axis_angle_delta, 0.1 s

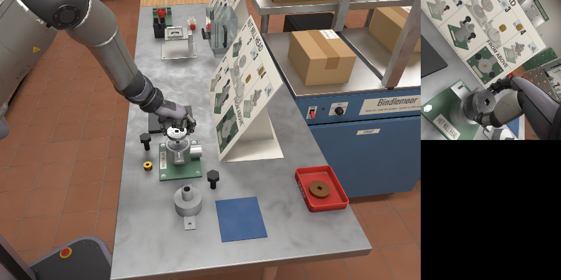R 482 -160 915, 0 0 -100, 89 -46 0, 47, tips 13 10 105, 20 69 105, 6 70 105, -8 37 47. Base. Camera 171 -750 1491, 43 60 -68, 81 -59 -1

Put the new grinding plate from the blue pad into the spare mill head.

position: 0.0 0.0 -0.8; gripper: 3.2; thumb: 0.1 2.0 -0.3; index: -0.1 -0.8 -0.1; middle: 0.0 -1.0 -0.2; ring: 0.0 0.0 0.0
base: 0.0 0.0 0.0
